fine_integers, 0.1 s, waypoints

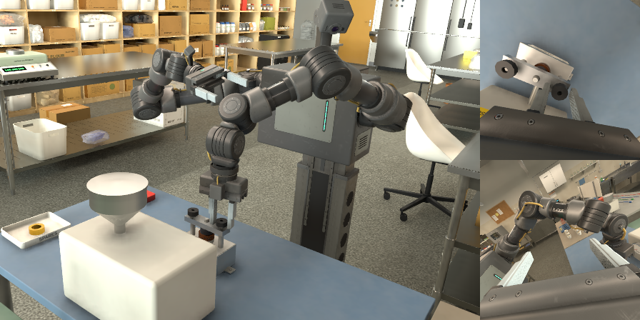R 443 -78 1265, 10 98 -14, 96 -14 -25, 110. L 620 49 975, 0 0 -100, -21 98 0, 38. Base. Camera 1436 659 1516, -77 -53 -34, -58 81 5
44285,-7798,126481,-15034,-10384,-10314,11000,61955,4881,97505,-3270,31228,-1,3776,0,0,0

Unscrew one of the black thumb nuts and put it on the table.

44285,-7828,126515,-15032,-10389,-10318,11000,61971,4816,97483,-3513,31194,-12,1976,0,0,-3
